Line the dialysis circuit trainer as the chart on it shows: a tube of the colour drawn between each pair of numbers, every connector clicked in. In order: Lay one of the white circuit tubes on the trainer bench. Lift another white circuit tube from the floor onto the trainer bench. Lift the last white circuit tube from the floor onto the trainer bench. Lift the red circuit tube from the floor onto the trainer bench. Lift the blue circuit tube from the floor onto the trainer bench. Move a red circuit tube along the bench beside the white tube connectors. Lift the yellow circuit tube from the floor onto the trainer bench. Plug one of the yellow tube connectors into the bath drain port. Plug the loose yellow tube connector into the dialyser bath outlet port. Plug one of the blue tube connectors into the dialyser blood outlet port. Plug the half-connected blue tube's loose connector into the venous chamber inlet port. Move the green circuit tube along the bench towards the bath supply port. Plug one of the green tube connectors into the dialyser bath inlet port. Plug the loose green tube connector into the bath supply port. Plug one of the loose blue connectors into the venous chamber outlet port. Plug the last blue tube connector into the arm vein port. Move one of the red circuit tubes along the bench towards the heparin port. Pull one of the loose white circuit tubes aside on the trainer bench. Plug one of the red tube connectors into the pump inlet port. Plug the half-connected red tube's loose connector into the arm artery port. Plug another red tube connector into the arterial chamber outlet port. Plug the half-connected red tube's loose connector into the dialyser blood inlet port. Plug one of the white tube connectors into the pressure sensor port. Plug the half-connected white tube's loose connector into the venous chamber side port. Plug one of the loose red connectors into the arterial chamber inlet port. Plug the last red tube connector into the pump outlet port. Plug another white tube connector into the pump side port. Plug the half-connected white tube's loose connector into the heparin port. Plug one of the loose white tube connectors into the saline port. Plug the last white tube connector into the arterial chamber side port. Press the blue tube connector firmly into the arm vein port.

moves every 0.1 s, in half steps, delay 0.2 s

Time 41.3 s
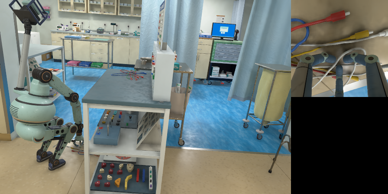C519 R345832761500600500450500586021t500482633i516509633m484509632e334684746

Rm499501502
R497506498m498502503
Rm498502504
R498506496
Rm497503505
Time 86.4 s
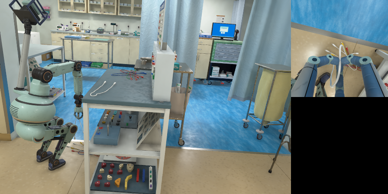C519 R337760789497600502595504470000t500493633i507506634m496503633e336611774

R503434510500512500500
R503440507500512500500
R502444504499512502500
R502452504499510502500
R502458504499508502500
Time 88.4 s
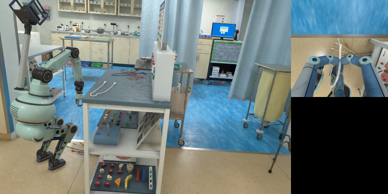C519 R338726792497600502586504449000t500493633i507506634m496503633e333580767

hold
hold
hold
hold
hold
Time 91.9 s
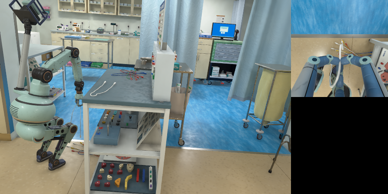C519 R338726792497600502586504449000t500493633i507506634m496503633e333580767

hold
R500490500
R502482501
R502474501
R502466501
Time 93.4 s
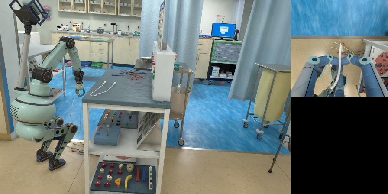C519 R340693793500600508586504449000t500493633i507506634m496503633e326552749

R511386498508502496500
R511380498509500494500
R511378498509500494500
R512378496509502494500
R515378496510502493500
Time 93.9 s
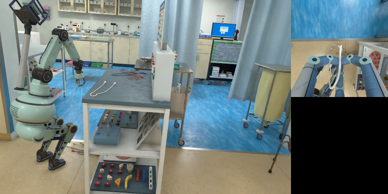C519 R343663793504599517586505449000t500493633i507506634m496503633e317535727

R515378496510502493500
R516380494512502494500
R519380494513502492500
R520378492511504491500
R521382491511504491500
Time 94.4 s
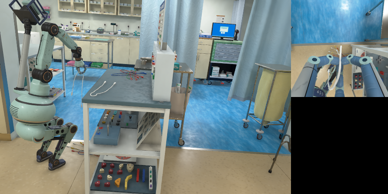C519 R348630792511596527585505448000t500493633i506506634m496503633e306526705

R524380490513504489500
R525380489513506489500
R526384487513506489500
R529384486514506488500
R533386484514508488500
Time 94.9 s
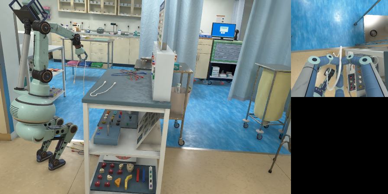C519 R354597789521590538583504445000t500493633i506506634m496503633e297525690

R536386481513510485500
R537388479513510485500
R541388477513512485500
R546392474512514484500
R549394469511514481500
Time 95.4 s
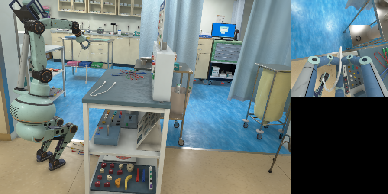C519 R364566785535581547579502439000t500493633i506506633m496503633e290525685

R552398465509516480500
R554402462508518479500
R558408456508520479500
R562414451506522477500
R567420444503524478500
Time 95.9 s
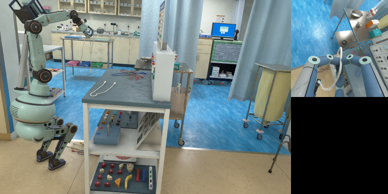C519 R378537776555569548569495428000t500493633i506506633m496503633e286525689

R570426439503526478500
R570434432501526478500
R571444428498528479500
R574452420497530480500
R572462416494528481500
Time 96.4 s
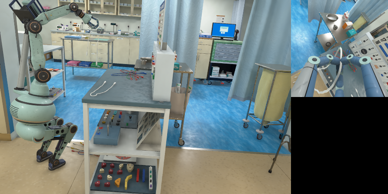C519 R397517759576555535550486415000t500493633i506506633m496503633e286525698

R569472409492528484500
R568480404492530487500
R564488403492528487500
R559494402493528490500
R554500403493526493500
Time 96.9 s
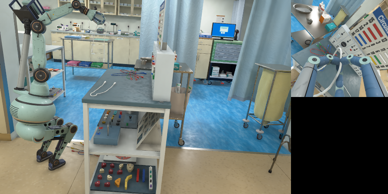C519 R417508735589545511524476406000t500493633i506506633m496503633e291526706

R550504408492524494500
R543508412491522496500
R537510416492520497500
R534510421494518498500
R532512424494518501500
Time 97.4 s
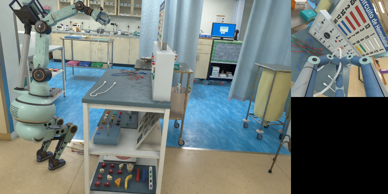C519 R430508710591540490503469405000t500493633i506505633m496503633e298527709

R525512430494516501500
R521512436496514499500
R519510442496512499500
R517510448497510500500
R515510454497508500500
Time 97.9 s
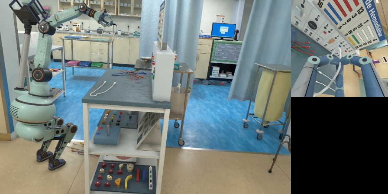C519 R437511690589539475490465407000t500493633i506505633m496503633e305527709

R512508459497508500500
R510508465499508502500
R508506469499506502500
R506504475497504500500
R504504481498504499500
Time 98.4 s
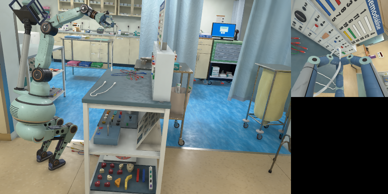C519 R440513679586540469484463409000t500493633i506505633m496503633e309528709

R503502490
hold
hold
hold
hold
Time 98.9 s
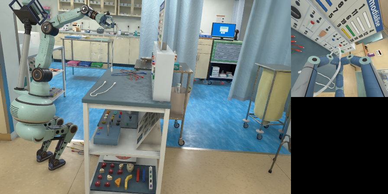C519 R441513675586539466482462409000t500493633i506505633m496503633e311528708

hold
hold
hold
hold
hold
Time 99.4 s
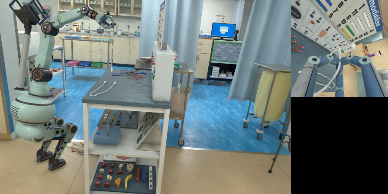C519 R441514675586539466482462409000t500493633i506505633m496503633e310528708

hold
hold
hold
hold
hold
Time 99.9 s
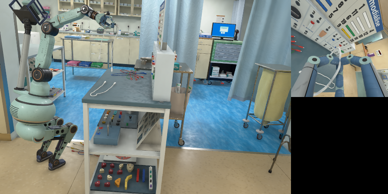C519 R441514675586539466482462409000t500493633i506505633m496503633e310528708

hold
hold
R506504499499500502500
R512508501499498502500
R516512502499498502500
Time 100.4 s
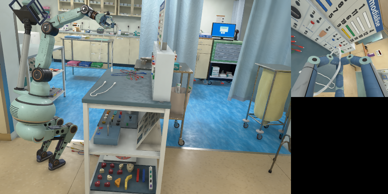C519 R441514675586539466482462409000t500493633i506505633m496503633e311528708

R519514501499496502500
R523520502498496503500
R525526503495494504500
R526530509494494505500
R527536514495492507500
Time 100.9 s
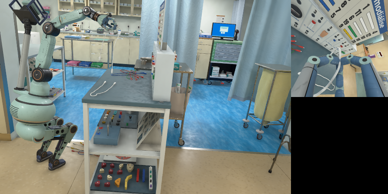C519 R447518676586541468485460410000t500493633i506505633m496503633e315528707

R528544520496490509500
R524548522494490513500
R521552529492488514500
R517556534494486515500
R514560539493484517500
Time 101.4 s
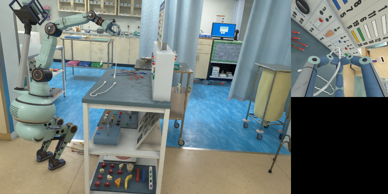C519 R453529681584546473496454411000t500493633i506505633m496503633e319529706

R512562543492484519500
R506562546492484519500
R504560547492484519500
R501558547493484520500
R499558550493482520500
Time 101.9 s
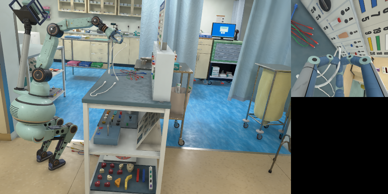C519 R456546692579557480516448416000t500493633i506505633m496503633e322530707

R494556550492482519500
R492554549492482519500
R492554549491480520500
R491554550491480520500
R489552551492480519500
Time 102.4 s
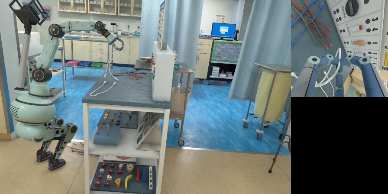C519 R455562706571570487539447425000t500493633i506505633m496503633e325531709

R486552551492480519500
R483552552492480519500
R483550552492480519500
R482550549492480519500
R481550551492478519500
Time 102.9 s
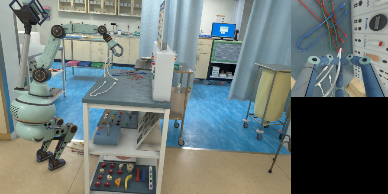C519 R450576720560580493561449439000t500493633i506505633m496503633e327533711

R480548552492478519500
R480546549492478519500
R479548551492476519500
R477546550492476519500
R476546551492476519500
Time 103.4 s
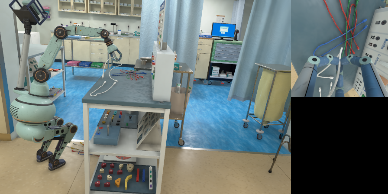C519 R445590733547588496579456458000t500493633i506505633m496503633e331535714

R476544551493478517500
R475542549493478517500
R476540547493478517500
R476536544494480515500
R477532543494480515500
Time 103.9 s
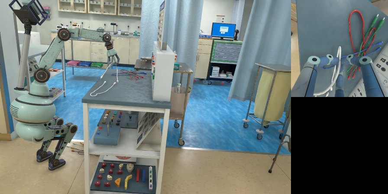C519 R437602747532595497592468479000t500493633i506505633m496503633e336539718

R481526538495482514500
R483524534495484511500
R486520530496486509500
R488518528497488508500
R490516525497490508500
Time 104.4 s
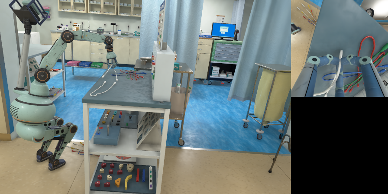C519 R432609757522597496597478496000t500493633i506506633m496503633e339542722

R492510521498492506500
R494508515499494504500
R495508511499496504500
R498504506499498502500
hold
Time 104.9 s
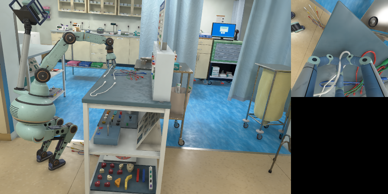C519 R429613763516599496599484505000t500493633i506506633m496503633e342545725

hold
hold
hold
hold
Rt500506496i492493495m508495495
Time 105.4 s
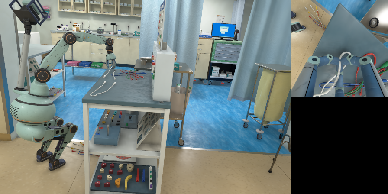C519 R429613763516599496599484506000t500493633i506506633m496503633e342545725

Rt500493503i507502505m493503505
Rt500493502
Rt500494502i507503505m493504505
Rt500494501i508504504m493504504
Rt500494502i507504504m493504504
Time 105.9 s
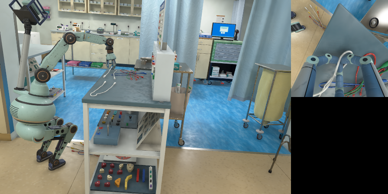C519 R429613763516599496599484506008t500487635i511507637m491505637e342545725

Rt500494501i508504503m493504503
Rt500494501i508504503m493505503
Rt500494500i508504503m492505503
Rt500493501i508505503m492505503
Rt500492503i508505502m492504503
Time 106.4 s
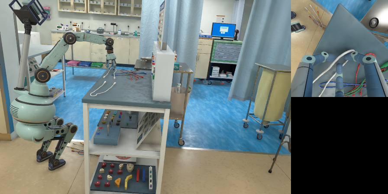C519 R429613763516599495599484506027t500480637i520512642m483510641e342545725

Rt500492505i508505502m492505502
Ri506504502m492505502
Rt500495504i505503502m493504502
R499492502t500495504
R496478502t500495503
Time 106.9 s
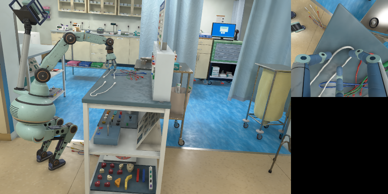C519 R429613763516599495599484506054t500468642i532519646m470518645e342545725

R492458501t500495503m498501500
R489438502
R489436502
R492450501
R496470502
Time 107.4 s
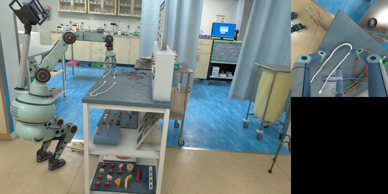C519 R427603764516599496599484506063t500461647i534520647m466520646e341544725

R499488502
hold
hold
B500498499
B500493495
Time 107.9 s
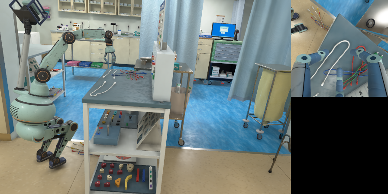C519 R426597764516599496599484506063t500461647i534520647m466520646e341544725

B500485489
B500477484
B500472481
R501500498 B499469479
B499469479
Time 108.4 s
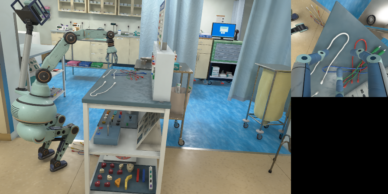C519 R433597757516599495599484503063t500461647i534520647m466520646e346544720

B500470480
B500475483
B500481487
B500488492
hold
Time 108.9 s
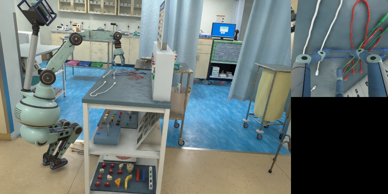C519 R452597736515599494599484495063t500461647i534520647m466520646e363544705

hold
hold
hold
hold
R487496508500496500500t500501494i497498490m504498490
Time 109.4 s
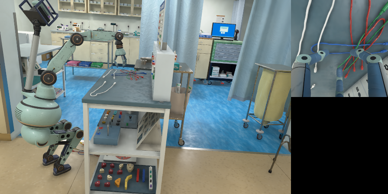C519 R453597734515599494599484494063t500461647i534520647m466520646e364544704

R470492515500490503500t500505490i493496485m507496486
R450488526499482504500t500507487i494496487m507496488
R433486536499476504500t500509491i492495494m508495494
R413486546499470504500t500507495i491495498m509495498
R400490551500464507500i489494499m510494499
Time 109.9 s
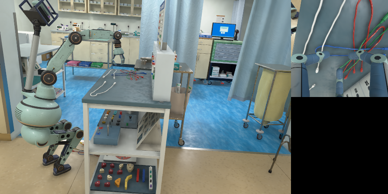C519 R446595738514599495599486504048t500467636i527516633m473516634e356539704

R394502552500458510500t500503499i495497499m505497499
R394514550500456510500t500505500i496497500m504497500
R396532546501454508500t500508500
R398548543501452508500t500505500i498499500m502499500
R403568537501454508500t500504500
